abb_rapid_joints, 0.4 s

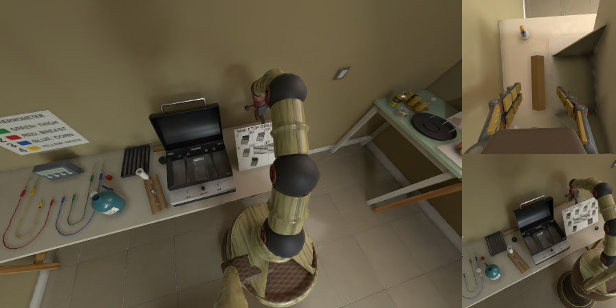R joints 17 33 27 68 -15 50 87, 689 -260 173, -2 -21 -98, -100 8 1, 82. Torso joints 335. Base. Camera 47 166 953, 50 -17 -85, -31 -95 0
MoveAbsJ [17.0,32.9,27.0,68.1,-15.5,50.4,87.4], vmax, fine, tool0;
g_MoveTo 81.7;
Set_torso [335.4];
Set_base [0.0,0.0,0.0];

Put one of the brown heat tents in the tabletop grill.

MoveAbsJ [17.0,38.6,29.8,66.1,-18.3,44.0,91.7], vmax, fine, tool0;
Set_base [-0.1,0.0,0.0];
